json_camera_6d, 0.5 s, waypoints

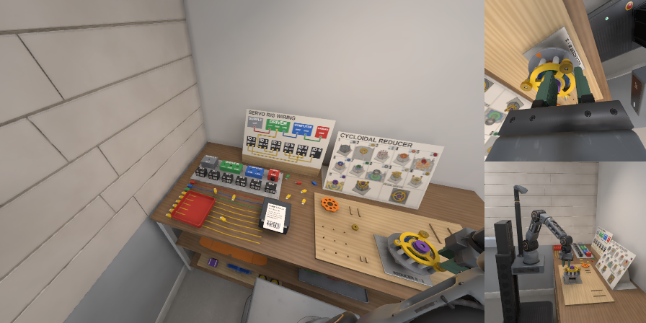R 600 288 482, -1 74 67, -59 54 -60, 31. Base. Head 18 42. Camera 697, 0 -74 -67
{"arm": {"position": [0.600, 0.288, 0.482], "rotation": [0.811, 0.398, -0.429, -0.585, 0.541, -0.604], "gripper": 0.031}, "base": [0.000, 0.000, 0.000], "head": [0.313, 0.733]}

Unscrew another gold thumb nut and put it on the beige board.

{"arm": {"position": [0.600, 0.312, 0.499], "rotation": [0.802, 0.405, -0.440, -0.598, 0.538, -0.595], "gripper": 0.031}, "base": [0.000, 0.000, 0.000], "head": [0.312, 0.733]}
